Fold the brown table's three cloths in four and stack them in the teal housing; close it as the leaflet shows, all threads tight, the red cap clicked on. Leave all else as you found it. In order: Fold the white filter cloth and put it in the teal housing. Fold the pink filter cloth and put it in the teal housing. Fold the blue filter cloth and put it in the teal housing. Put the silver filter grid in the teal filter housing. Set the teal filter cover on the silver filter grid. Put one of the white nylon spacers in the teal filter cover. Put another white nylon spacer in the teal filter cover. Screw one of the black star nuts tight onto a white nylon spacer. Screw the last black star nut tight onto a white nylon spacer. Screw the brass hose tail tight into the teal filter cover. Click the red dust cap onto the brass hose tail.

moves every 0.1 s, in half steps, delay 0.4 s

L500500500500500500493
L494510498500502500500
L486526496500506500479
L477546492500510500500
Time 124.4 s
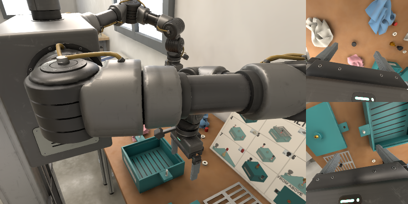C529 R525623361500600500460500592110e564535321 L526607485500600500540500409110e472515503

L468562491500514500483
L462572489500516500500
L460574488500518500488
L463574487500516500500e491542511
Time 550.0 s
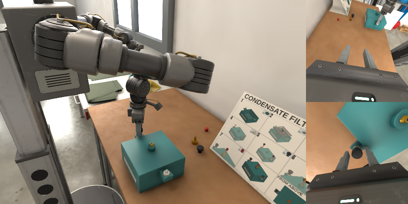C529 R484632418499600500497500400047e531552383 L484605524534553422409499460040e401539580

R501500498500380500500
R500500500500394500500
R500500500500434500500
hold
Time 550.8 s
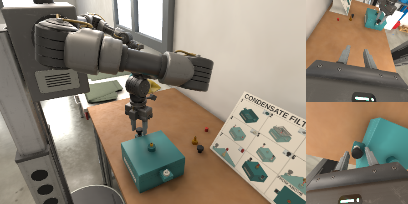C529 R484632418499600499585500448047e531552384 L484605524534553422409499460040e401539580

hold
R500500500500500500495
hold
R500500500500500500495
hold
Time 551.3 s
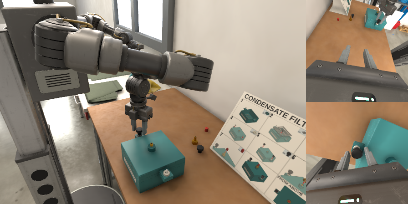C529 R484632418499600499585500448042e531552384 L484605524534553422409499460040e401539580

R500500500500500500495
hold
R500500500500500500495
hold
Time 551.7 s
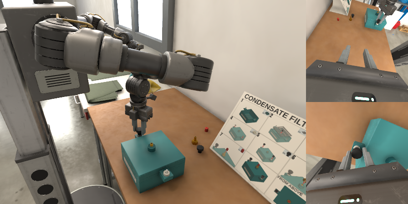C529 R484632418499600499585500448033e531552384 L484605524534553422409499460040e401539580

R500500500500500500495
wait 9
R500500500500502500500
R500500500500510500500
R500500500500520500500
R500500500500526500500
R500500500500526500500
R498500499500522500500
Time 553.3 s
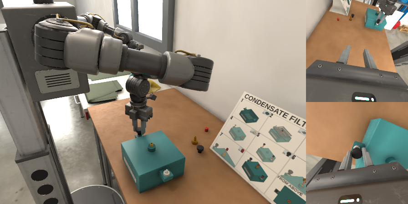C529 R484632418499600499585500448030e531551384 L484605524534553422409499460040e401539580

R498500499500516500500
R500500500500512500500
R500500500500510500500
R500500500500498500500
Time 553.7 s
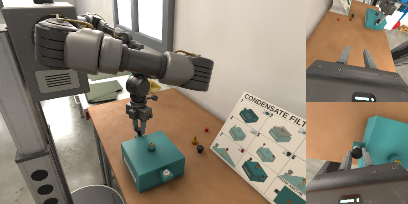C529 R484632418499600499578500437030e531552384 L484605524534553422409499460040e401539580

hold
hold
hold
hold
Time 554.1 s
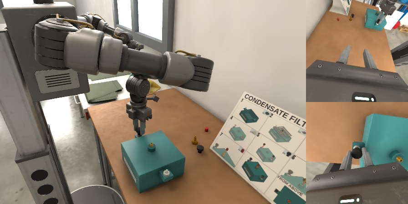C529 R484632418499600499572500431030e531552384 L484605524534553422409499460040e401539580

R500500500500500500517
hold
hold
hold
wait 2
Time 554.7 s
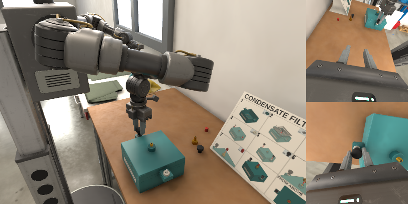C529 R484632418499600499573500432030e531552384 L484605524534553422409499460040e401539580

hold
R500500500500486500500
R500500500500446500500
R499500497500408500500
R499500497500386500500
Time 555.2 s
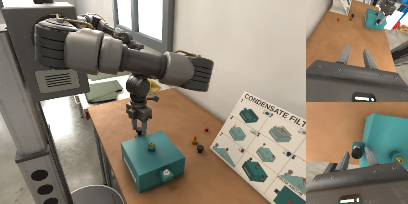C529 R484632418499600499573500432047e531552384 L484605524534553422409499460040e401539580

R500500500500384500500
R500500500500382500500
R500500500500396500500
R500498500499436502500
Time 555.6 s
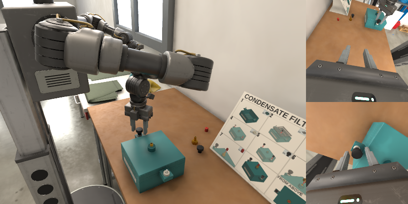C529 R484632418500600498595500468047e531551385 L484605524534553422409499460040e401539580

hold
R500500500500496500500
hold
hold
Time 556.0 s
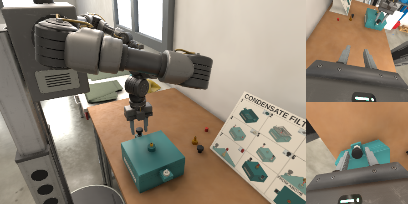C529 R484632418501600499591500541047e531551386 L484605524534553422409499460040e401539580

hold
R500500500500500500460
R500500500500500500460
R500500500500500500460
R500500500500502500490
R500500500500502500490
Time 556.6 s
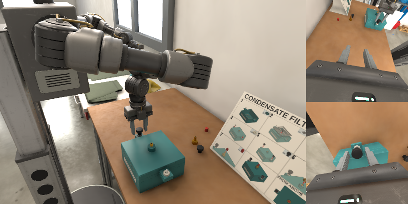C529 R484632418501600498589500546047e531551386 L484605524534553422409499460040e401539580

R500500500500500500490
R500500500500500500490
hold
hold
hold
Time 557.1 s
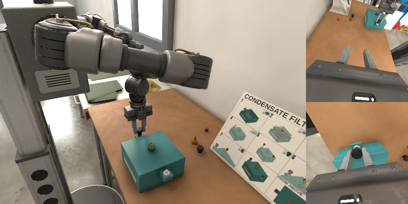C529 R484632418501600498589500546030e531551386 L484605524534553422409499460040e401539580

hold
hold
hold
hold
R500500500500502500500
R500500500500510500500
R500500500500520500500
R500500500500524500500
R500500500500498500500
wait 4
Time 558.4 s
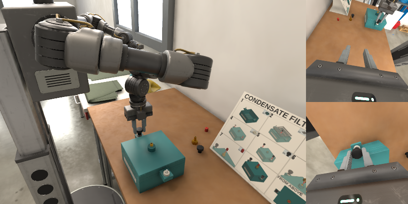C529 R484632418501600498593500538030e531551386 L484605524534553422409499460040e401539580

R500500500500498500517
hold
hold
hold
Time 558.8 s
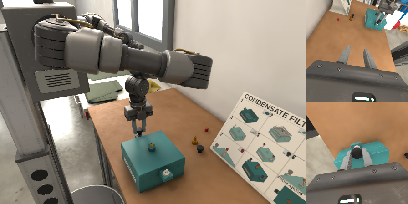C529 R484632418501600498591500541030e531551386 L484605524534553422409499460040e401539580

hold
hold
R500500500500500500460
R500500500500500500460
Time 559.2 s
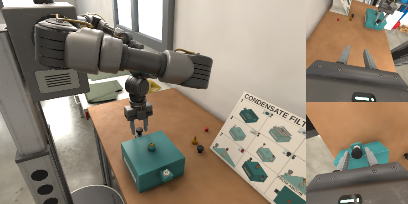C529 R484632418501600498591500542047e531551386 L484605524534553422409499460040e401539580

R500500500500500500460
R498500499500500500460
hold
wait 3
R500500500500502500500
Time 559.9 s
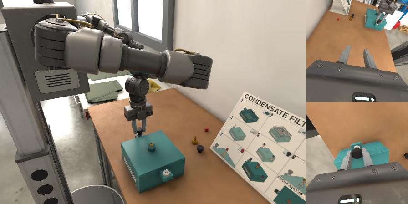C529 R484632418501600498591500542030e531551386 L484605524534553422409499460040e401539580

R500500500500506500500e504484505
R500500500500508500500e503480509
R500500500500510500500e503484507
Re501494503
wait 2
R500500500500506500500e502490504
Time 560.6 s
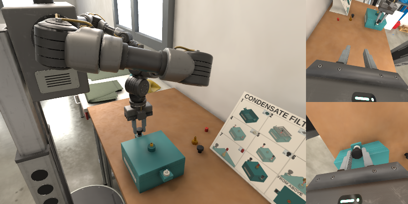C529 R484632418501600498591500541030e531549387 L484605524534553422409499460040e401539580

R500500500500508500500e503484507
R500500500500510500500e502482508
R500500500500510500500e502482508
R501500498500508500500e499490504
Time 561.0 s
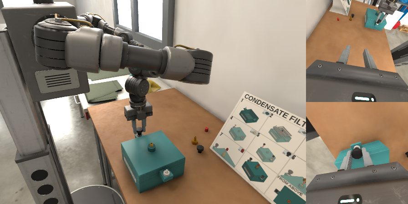C529 R484632418501600498592500538030e531548387 L484605524534553422409499460040e401539580

hold
hold
R501500498500506500500
R501500498501510498500e501484510
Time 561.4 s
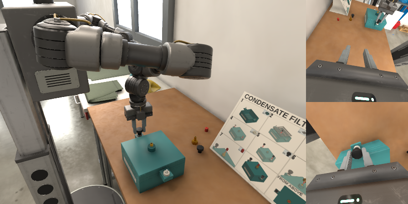C529 R484632418501600498594500535030e532544389 L484605524534553422409499460040e401538580

R500500500501512498500
R500500500500510500500e499482512
hold
hold
R500500500500504500500
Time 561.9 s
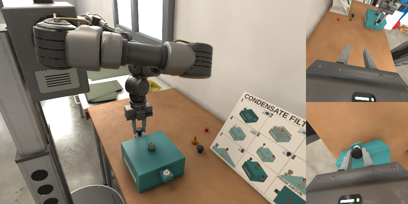C529 R484632418501600498595500532030e532543389 L484605524534553422409499460040e401539580

hold
hold
R500500500500506500500e499492504
R500500500500508500500e499486509
R500500500500510500500e502482508
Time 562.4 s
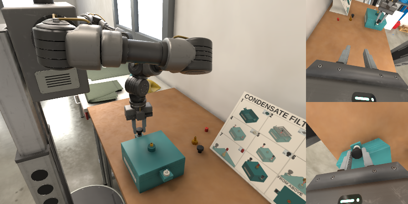C529 R484632418501600498596500529030e532541391 L484605524534553422408499460040e401539580

R500500500500510500500e499486509
R500500500500508500500e498492506
Re501494503
hold
hold
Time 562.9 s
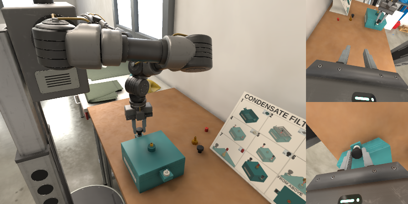C529 R484632418501600498596500526030e532539392 L484605524534553422409499460040e401539580

R500500500500504500516
hold
hold
hold
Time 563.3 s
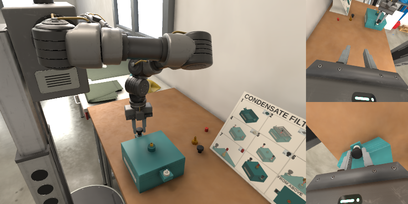C529 R484632418501600498597500525030e532537393 L484605524534553422409499460040e401539580

hold
hold
R501482498
R506466499500498500500
